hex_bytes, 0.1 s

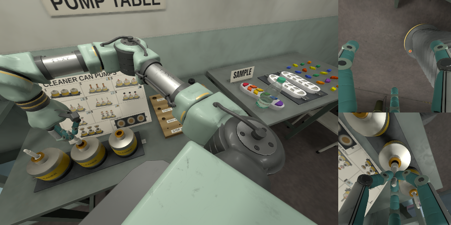R -354 384 240, 0 100 0, -64 0 -77, 7, tips 0 -11 146, 9 5 146, -12 7 146. L -456 379 -196, 1 100 0, 35 0 94, 142, tips 0 82 147, 71 -41 147, -71 -41 147. Base. Head -50 48. Camera 567, 0 74 67, 100 0 0

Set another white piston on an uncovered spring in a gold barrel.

80A8018158027EC800FFF800800800800800800800800800800800800800800800000800800800800800800800800800800800800800800
